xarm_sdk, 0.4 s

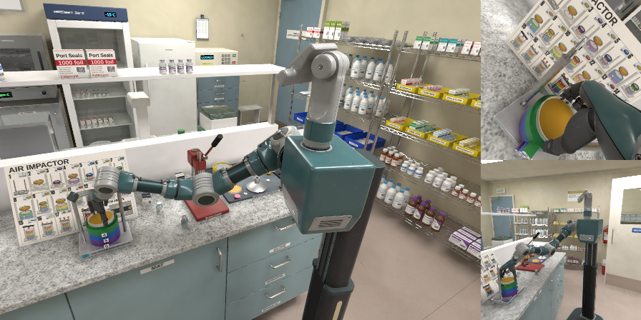R 714 -266 122, 0 0 -100, 61 -79 -1, 80, tips 16 0 124, 21 94 126, 4 95 125, -13 89 121, -28 91 109. Base. Camera 370 620 789, -17 -88 -45, -99 16 5
arm.set_servo_cartesian([714.1, -265.9, 121.9, -179.7, 0.0, 37.5])
arm.set_gripper_position(706)
arm.move_thumb(15.6, -0.1, 124.5)
arm.move_index(20.5, 94.5, 125.7)
arm.move_middle(4.1, 94.8, 125.1)
arm.move_ring(-12.7, 89.4, 121.4)
arm.move_little(-27.8, 91.2, 108.5)
base.move(0.0, 0.0, 0.0)

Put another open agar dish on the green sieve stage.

arm.set_servo_cartesian([715.0, -266.2, 121.7, -179.4, 0.0, 37.5])
arm.set_gripper_position(714)
arm.move_thumb(15.7, -1.4, 124.5)
arm.move_index(20.5, 95.4, 125.7)
arm.move_middle(4.0, 95.7, 125.1)
arm.move_ring(-12.7, 90.3, 121.4)
arm.move_little(-27.8, 91.3, 108.9)
